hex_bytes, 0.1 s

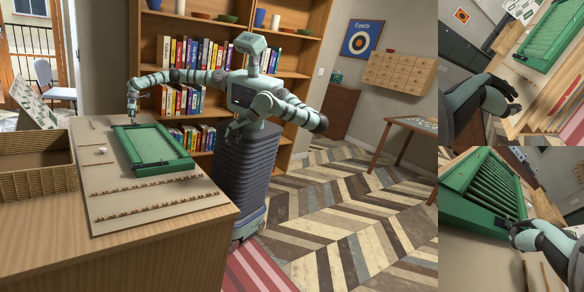R -433 535 1437, 0 100 0, 0 0 -100, 0, tips 27 66 79, 27 93 102, 5 34 54. L 113 410 982, 0 100 0, 94 0 35, 12, tips 12 -27 104, 20 -51 105, 6 -52 105. Base. Camera 600, 5 40 91, 99 -13 0

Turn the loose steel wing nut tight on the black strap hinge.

8567CD801800800800FFF800800800800800800800800800800800800800800800DB0800800800800800800800800800800800800
